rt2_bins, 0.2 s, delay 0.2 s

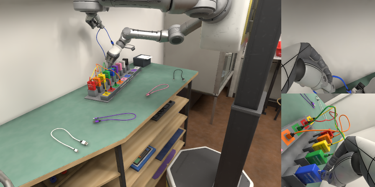R 756 82 947, 42 24 -88, -26 96 13, 0, tips 17 42 134, 18 57 135, 7 48 68, -11 47 60. L 772 97 1199, -6 -58 -81, -99 10 0, 0, tips 19 -47 122, 20 -57 123, 7 -48 68, -11 -47 60. Base. Camera -154 916 1373, 54 -69 -48, -80 -59 -4

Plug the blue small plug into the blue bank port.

0 129 129 128 128 123 130 255 128 128 128 128 127 128 128 128 128 128 128 128 130 128 128 128 128 128 255 128 128 128 128 128 128 128 128 128 128 128 128 128 128 128
